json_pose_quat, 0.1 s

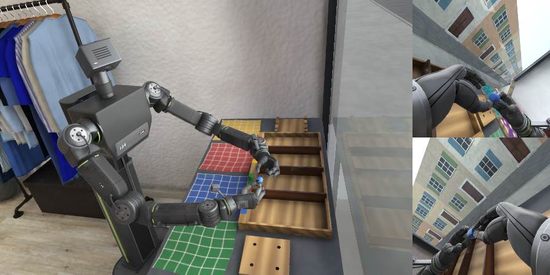R 652 35 170, 0 100 0, 100 0 0, 2, tips 13 31 104, 20 45 105, 5 47 105, -8 35 51, -18 34 46. L 651 111 169, 0 -100 0, -100 0 0, 35, tips 13 -16 104, 20 -63 105, 5 -63 105, -8 -34 56, -18 -33 51. Base. Camera 991 -697 844, -50 71 -49, 85 50 -15
{"right": {"position": [0.652, 0.035, 0.170], "rotation": [0.500, -0.501, -0.501, -0.498], "gripper": 0.002, "thumb": [0.013, 0.031, 0.104], "index": [0.020, 0.045, 0.105], "middle": [0.005, 0.047, 0.105], "ring": [-0.008, 0.035, 0.051], "little": [-0.018, 0.034, 0.046]}, "left": {"position": [0.651, 0.111, 0.169], "rotation": [0.499, 0.501, -0.500, 0.500], "gripper": 0.035, "thumb": [0.013, -0.016, 0.104], "index": [0.020, -0.063, 0.105], "middle": [0.005, -0.063, 0.105], "ring": [-0.008, -0.034, 0.056], "little": [-0.018, -0.033, 0.051]}, "base": [0.000, 0.000, 0.000]}

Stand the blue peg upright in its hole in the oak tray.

{"right": {"gripper": 0.000, "thumb": [0.013, 0.034, 0.103], "index": [0.019, 0.045, 0.105], "middle": [0.005, 0.045, 0.104]}, "left": {"position": [0.652, 0.093, 0.169], "thumb": [0.013, -0.015, 0.104]}}
